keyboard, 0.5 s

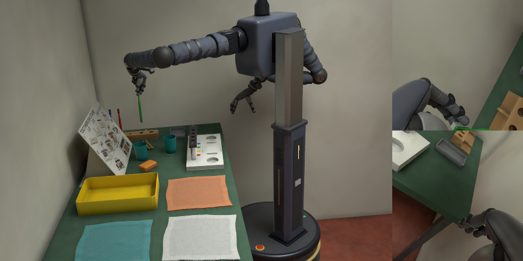R 204 828 2240, 0 100 0, -100 0 7, 96, tips 15 -12 123, 21 106 124, 4 106 125, -13 107 122, -28 104 102. L -341 629 2093, -25 96 9, -32 0 -95, 6, tips 15 -35 124, 23 -53 125, 6 -58 126, -10 -43 58, -21 -41 53. Base. Camera 906, -3 38 92, 100 7 0

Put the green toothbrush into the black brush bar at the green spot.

L> d62 r18 s42 e18 x6
